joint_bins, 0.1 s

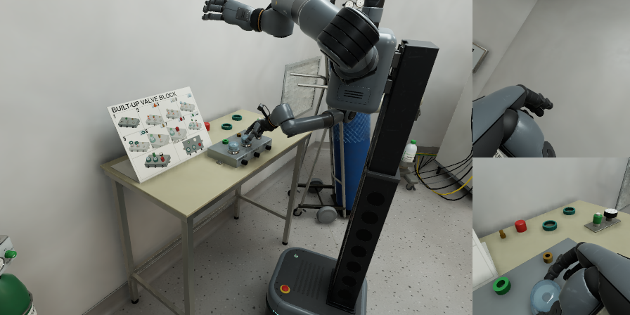R joints -2 14 -57 105 -40 -85 142, 449 -31 928, 54 33 -78, 38 -92 -13, 29, tips 17 13 124, 26 71 125, 6 45 64, -14 43 56. L joints -31 103 63 142 -141 50 -31, 494 165 1439, 74 -64 -21, -67 -67 -33, 96, tips 17 13 122, 29 -106 123, 6 -107 125, -18 -107 121. Torso joints 801. Base. Camera 31 1163 1493, 32 -82 -47, -92 -39 5

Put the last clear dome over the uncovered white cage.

127 128 128 131 128 127 127 101 128 124 128 128 133 128 128 128 130 128 128 130 128 128 128 128 128 128 128 255 128 128 128 128 128 128 128 128 128 128 128 128 128 128 128 128
